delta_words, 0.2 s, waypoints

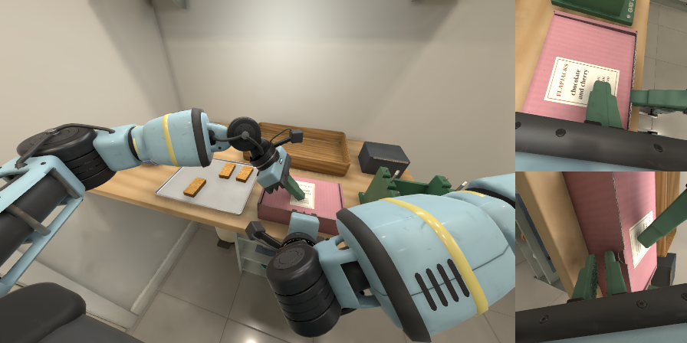R 98 362 238, 21 58 78, 16 -81 56, 12. L 106 323 302, 66 73 -18, -27 1 -96, 0. Base. Head 17 39. Camera 401, 0 63 77, 100 0 0

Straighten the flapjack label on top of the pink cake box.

R away 1 tipnear 1 ccw 1 open 1 L left 3 down 4 near 14 tipaway 0 open 1 B500500500
